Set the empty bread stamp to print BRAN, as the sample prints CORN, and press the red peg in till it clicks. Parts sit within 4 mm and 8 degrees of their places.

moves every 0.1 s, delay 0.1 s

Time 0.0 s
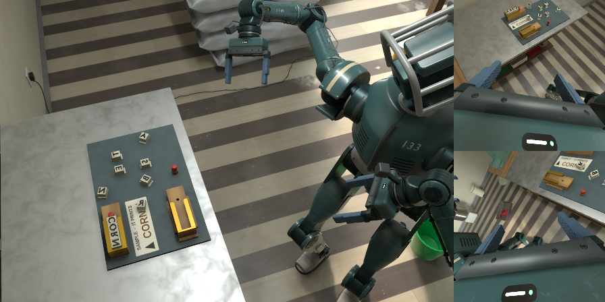C551 R514716494492565425413533538110e573716573 L568715392430567525545514588110e641730335

hold
B501499499
B504496497
B507492493
B510487490
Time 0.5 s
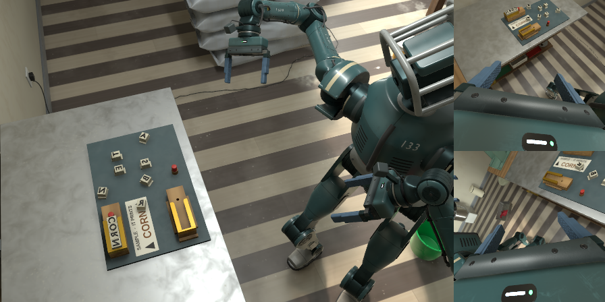C551 R512716496491565425414533539110e571716574 L564715393430567526546514588110e638730335

B514483487
B517479484
B520476480
B522473478
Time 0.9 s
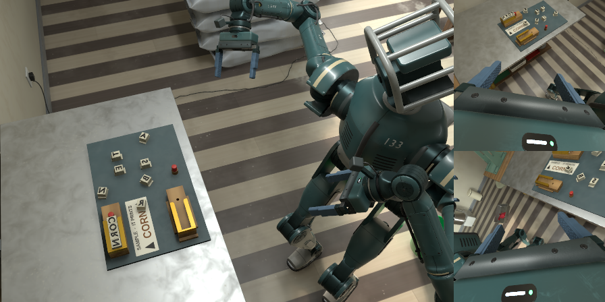C551 R503716503488565425416533543110e566716578 L551715398431567529550514585110e620730337

B525470476
B527467474
B528465472
B529464471
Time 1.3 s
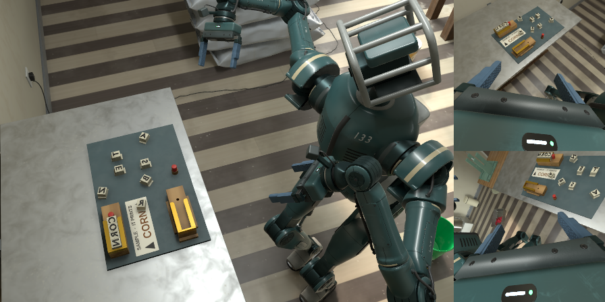C551 R487716519481565427420533550110e557716587 L524715409434567536558514581110e592730342

B530463470
B531462470
B531461469
B531461469
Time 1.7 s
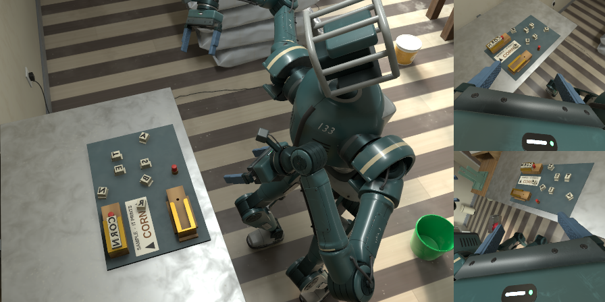C551 R473716534475565429424533557110e548716597 L502716422438567541564514576110e560730350

B531462470
B530464471
B528466472
B526468474
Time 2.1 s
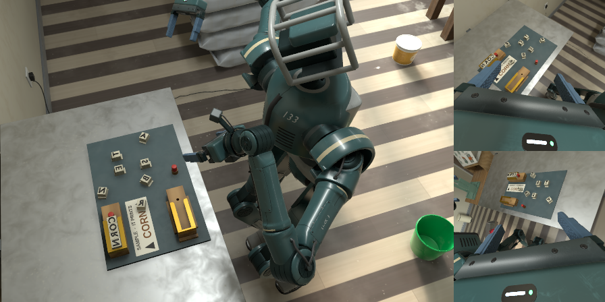C551 R460716552469565431430533563110e540716608 L478716437442567546571514569110e530730360

B524470476
B522473479
B520476481
B517480484
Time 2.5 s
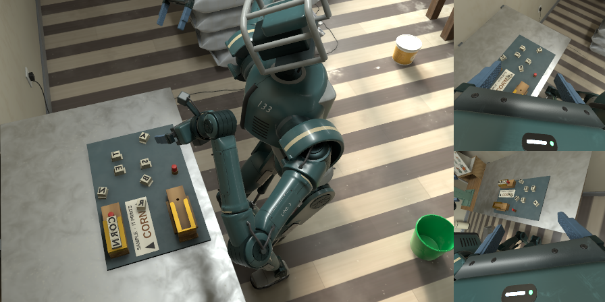C551 R451716566464565433434533568110e535716616 L462715451445567550575514564110e508730370

B513484487
B510488490
B507491493
B504496496
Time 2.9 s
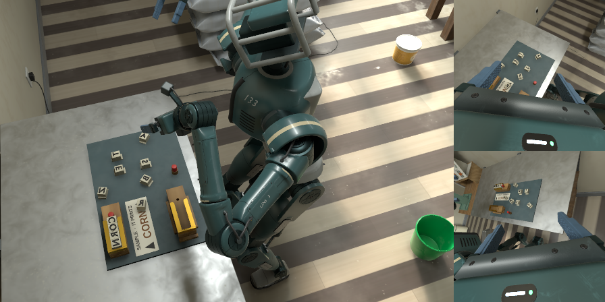C551 R447716573462565434436533570110e532716621 L454715457446567552577514562110e498730376

hold
hold
hold
hold
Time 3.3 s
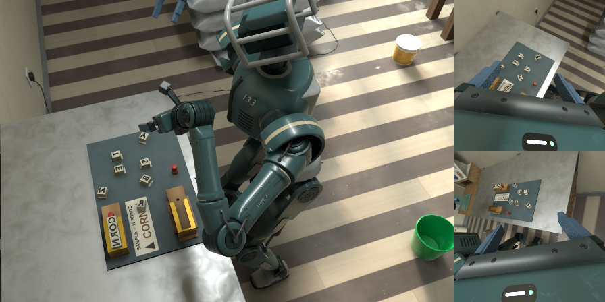C551 R447716573462565435437533570110e532716621 L454715457446567552577514562110e497730376

hold
hold
R497505490500499501460
R492512479499498503460
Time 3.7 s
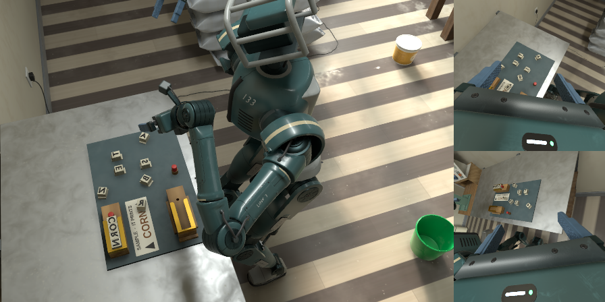C551 R446717572462565434436533570106e532716621 L454715458446567552577514562110e497730376

R488517468498496504460
R486521461497495505460
R484523457497494506460
R484523456497493507461
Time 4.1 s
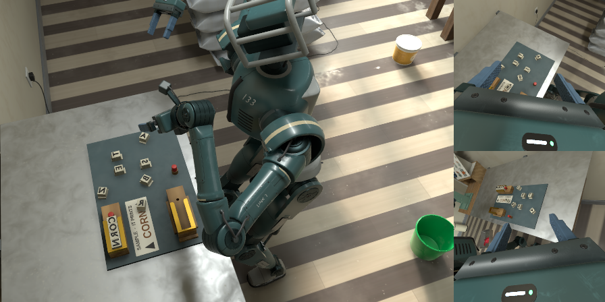C551 R440725556462560429429530564070e526717622 L454715458447567552577514562110e497730376

R484524456496493508500
R484524456496493508500
R484524455497492508500
R484524455497491507500
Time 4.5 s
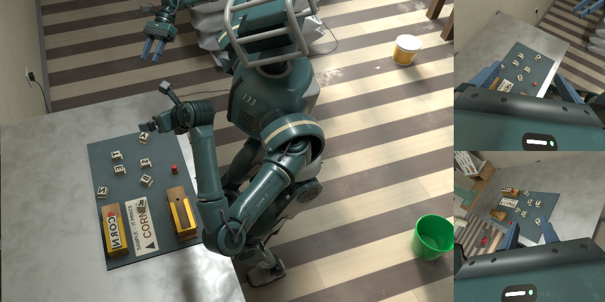C551 R432736536464552422419524553040e511717624 L454715458446567552577514562110e497730376

R484525456498491506500
R483525456499492506500
R483524456500491505500
R483524456501491504500
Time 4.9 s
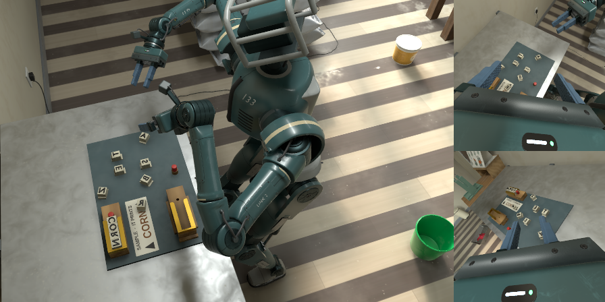C551 R425747517472548417410518541040e488722620 L454715458446567552577514562110e497730376

R483525456503491503500
R484525456505491503500e447516471
R483525456507491503500
R483524456508491503500
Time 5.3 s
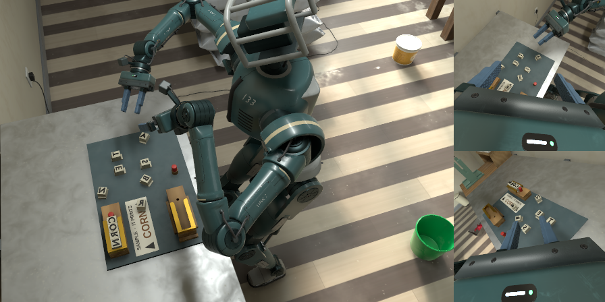C551 R417757497481552417405512528040e464729608 L454715458446567552577514562110e497730376

R483524456509492502500
R483524457510492502500
R483524457510492502500
R483524457510492502500
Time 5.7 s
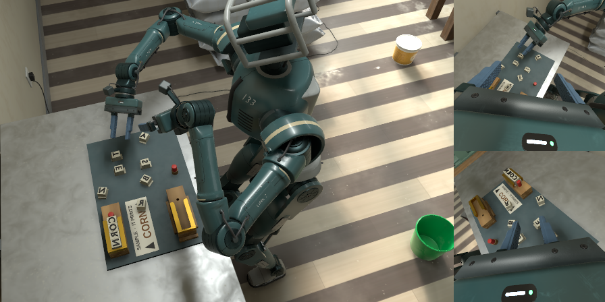C551 R409769475492564424401506515040e446734588 L454715458446567552577514562110e497730376

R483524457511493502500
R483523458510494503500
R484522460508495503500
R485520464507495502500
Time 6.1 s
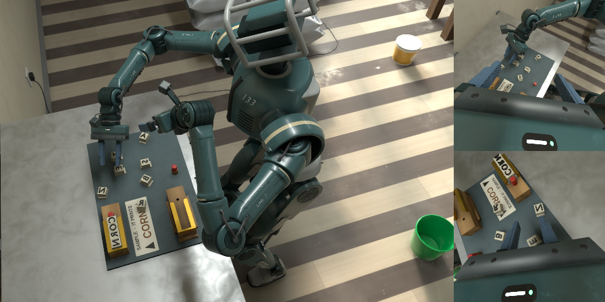C551 R403778459496573432400502507040e437736564 L454715458446567552577514562110e497730376

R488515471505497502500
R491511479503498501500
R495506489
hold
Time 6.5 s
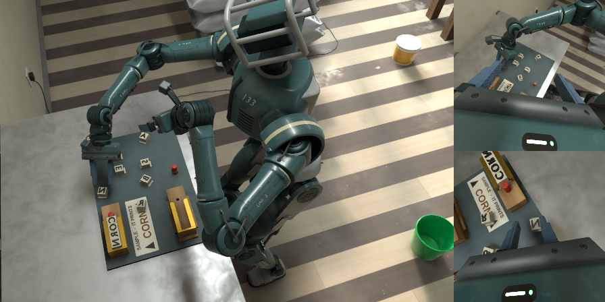C551 R399783449498577436400501503040e435738550 L454715458447567552577514562110e497730376

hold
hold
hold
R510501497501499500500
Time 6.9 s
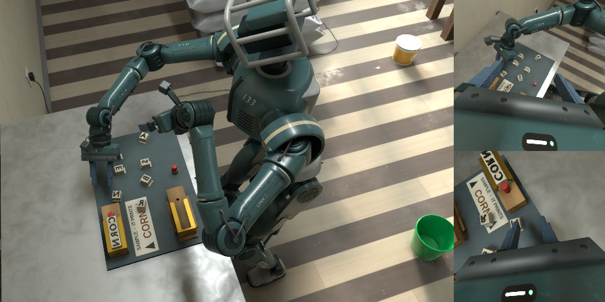C551 R399783449498577436400500503040e435738551 L454715458447567552577514562110e497730376

R520501494501497499500
R524500493501496499500e499495499
R521501494500497499500
R513500497500498499500
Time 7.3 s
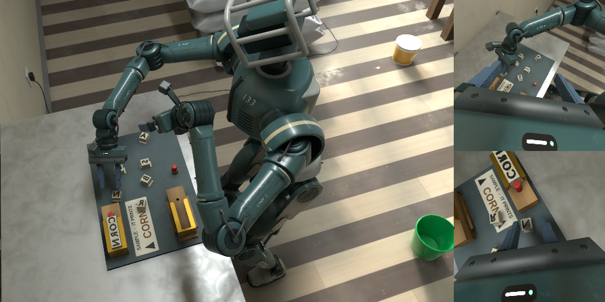C551 R408784446502577437400501499040e435736550 L454715458447567552577514562110e497730376

hold
R500500500
hold
hold
hold
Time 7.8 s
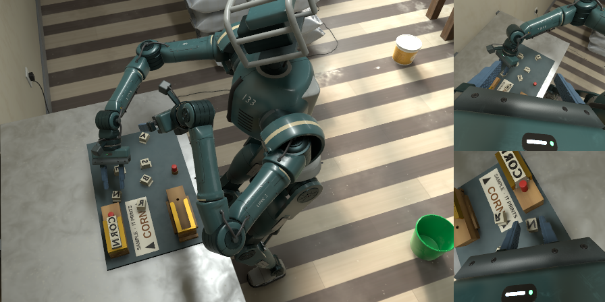C551 R409784446503577437400502498040e435736550 L454715458447567552577514562110e497730376

R500507498499500501500
R500515496499501501500
R499518495499501501500
R499515496
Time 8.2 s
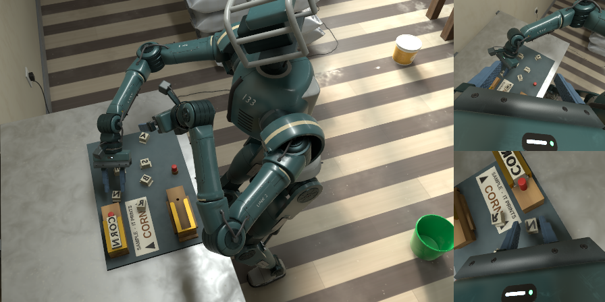C551 R409789445501577436400501499040e435739549 L454715458447567552577514562110e497730376

R500512498
R500507499
R500504500
hold
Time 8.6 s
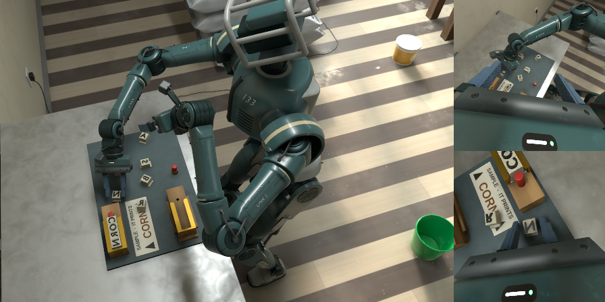C551 R409792444501577436400500499040e436741548 L454715458447567552577514562110e497730376

hold
R500500500500500500460
hold
hold
hold
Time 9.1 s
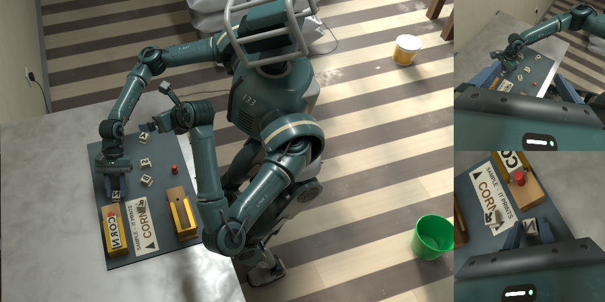C551 R409793444501577436400500499025e436741548 L454715458447567552577514562110e497730376

hold
hold
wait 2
R500492500
R503485500500501500500
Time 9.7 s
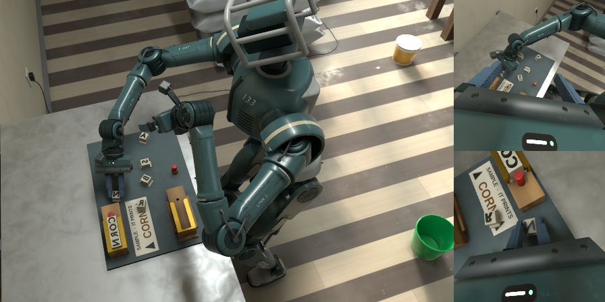C551 R409792444501577436400501499025e436741549 L454715458447567552577514562110e497730376

R512480500500506500500
R521480500500512500500
R525484500500516500500
R525491500500518499500
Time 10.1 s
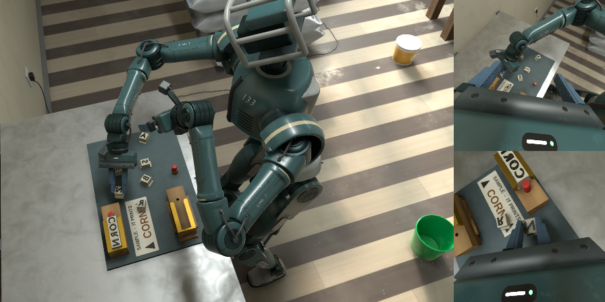C551 R416783444490577437401500515025e434734552 L454715458447567552577514562110e497730376

R523494500500519499500
R521496500500519499500
R520497500500519499500
R519497500500519500500
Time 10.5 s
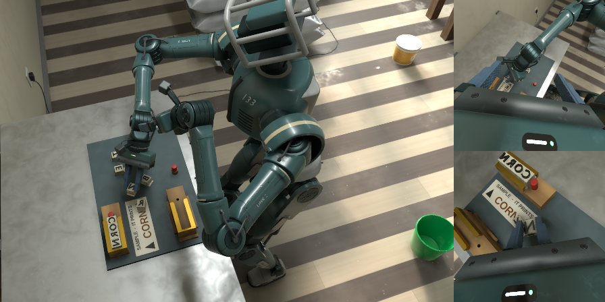C551 R426781444473577442409500542025e434733550 L454715458447567552577514562110e497730376

R519497499500519500500
R519498499500518500500
R519499500500518500500e501501477
R519499500500519500500e502502474
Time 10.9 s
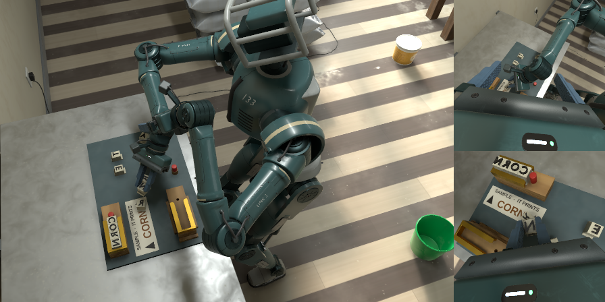C551 R434780444458576451425500566025e435735542 L454715458447567552577514562110e497730376

R519498500500519500500e504504471
R520498500500519500500
R521498500500519500500
R522499500500518500500
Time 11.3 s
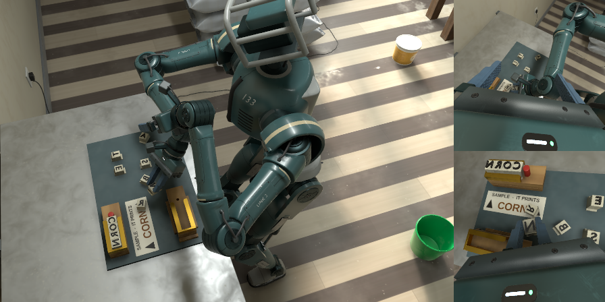C551 R442780444447576463443500583025e437737529 L454715458447567552577514562110e497730376

R522499500500517500500e510499467
R523498500501516500500e510488466
R521498500501512500500e510485470
R518498500500508500500e508486478
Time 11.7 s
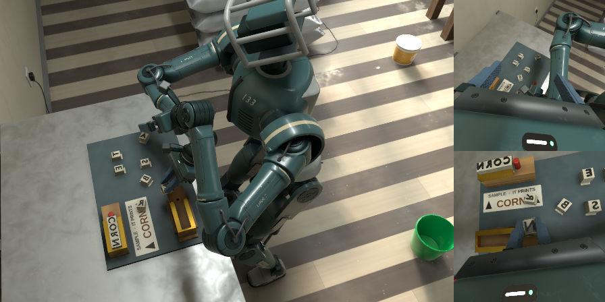C551 R452779444439576478465500594025e441734515 L454715458447567552577514562110e497730376

R511500501500504499500e505492488
hold
R500500500500500500500
hold
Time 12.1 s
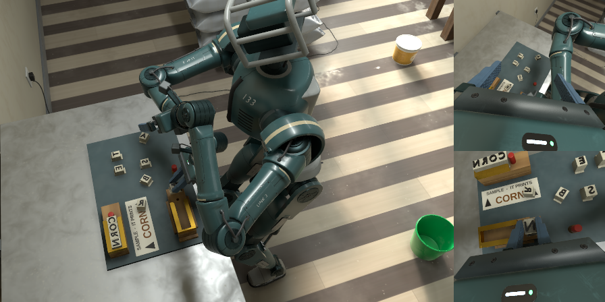C551 R456779444438577481471500596025e442732512 L454715458447567552577514562110e497730376

hold
R501506498e501496497
R501512496e503492493
R501513496e502495495
R501511497
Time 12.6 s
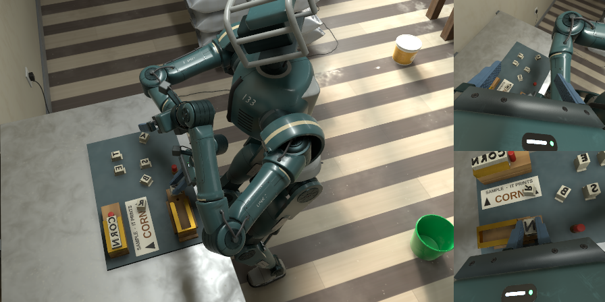C551 R456783443438576481471500596025e443730510 L454715458447567552577514562110e497730376

R502508496
R502505494
R502502492500501500500
R503501491
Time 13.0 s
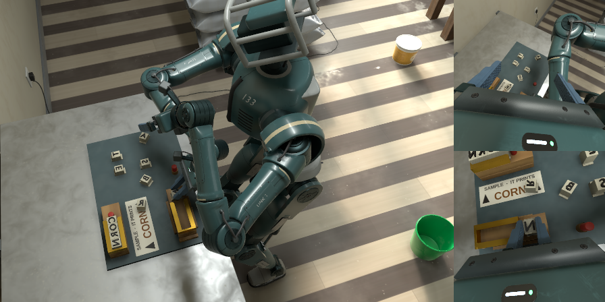C551 R457785441438576481471500596025e444731508 L454715458446567552577514562110e497730376

R504501488
R505501486
R505501485
R505501486
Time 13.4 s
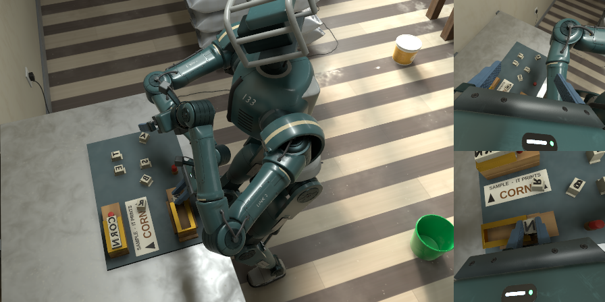C551 R459785435438577482471500596025e447732503 L454715458447567552577514562110e497730376

R503501491
hold
hold
hold
